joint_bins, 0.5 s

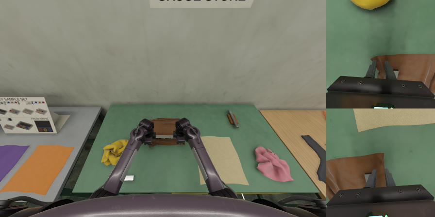R joints 6 -2 -12 85 -21 -90 -56, 467 -110 923, 1 1 -100, -100 2 -1, 24. L joints 6 -2 -16 85 -14 -91 -61, 461 90 922, 0 0 -100, 100 -2 0, 24. Torso joints 944. Base. Head 0 49. Camera 134 -1 1652, 66 0 -75, 0 -100 0

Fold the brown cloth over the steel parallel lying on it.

122 132 130 129 127 134 127 55 129 129 121 120 130 135 132 56 128 128 128 128 128 128
